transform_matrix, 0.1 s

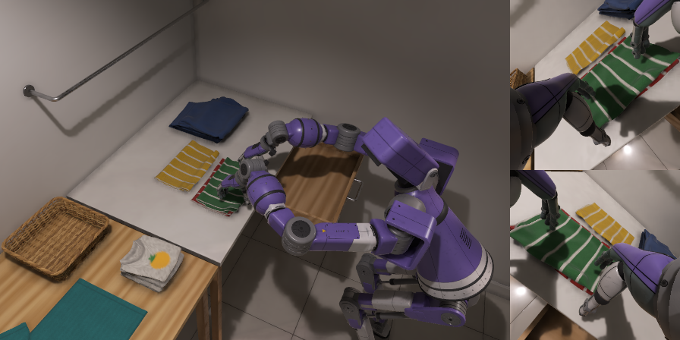R 691 45 878, -13 -1 -99, 96 24 -13, 90, tips 15 -6 125, 21 99 126, 4 99 125, -13 100 121. L 674 210 876, -14 -2 -99, -99 4 14, 90, tips 14 6 124, 21 -99 125, 4 -99 125, -12 -99 122. Base. Camera 125 1119 2032, 34 -64 -69, -86 -51 5
right matrix: -0.239 0.962 -0.133 0.691 0.971 0.239 -0.011 0.045 0.021 -0.132 -0.991 0.878; gripper: 0.090; thumb: 0.015 -0.006 0.125; index: 0.021 0.099 0.126; middle: 0.004 0.099 0.125; ring: -0.013 0.100 0.121
left matrix: -0.033 -0.990 -0.140 0.674 -0.999 0.035 -0.017 0.210 0.022 0.139 -0.990 0.876; gripper: 0.090; thumb: 0.014 0.006 0.124; index: 0.021 -0.099 0.125; middle: 0.004 -0.099 0.125; ring: -0.012 -0.099 0.122
base: 0.000 0.000 0.000

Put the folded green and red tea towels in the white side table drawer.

right matrix: -0.239 0.962 -0.134 0.691 0.971 0.239 -0.011 0.043 0.022 -0.132 -0.991 0.864; thumb: 0.015 -0.005 0.125
left matrix: -0.033 -0.990 -0.139 0.675 -0.999 0.036 -0.017 0.209 0.022 0.138 -0.990 0.863; thumb: 0.015 0.005 0.124
